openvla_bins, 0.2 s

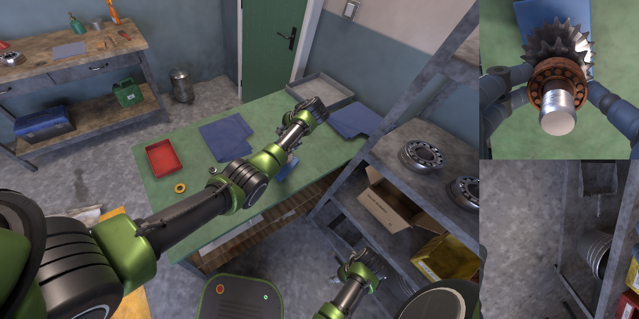R 432 445 814, 32 31 90, 69 -72 0, 126, tips 0 -75 146, 12 74 147, -12 74 147. L 203 -71 854, 0 59 81, -55 -68 49, 43, tips 0 30 144, 12 -29 146, -12 -31 146. Base. Camera 1642, 0 -59 -81

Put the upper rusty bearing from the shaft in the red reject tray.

128 128 128 128 128 128 255 128 128 128 128 128 128 128 128 128 128 119 116 128 128 128 57 128 127 128 128 130 128 128 130 127 128 128 128
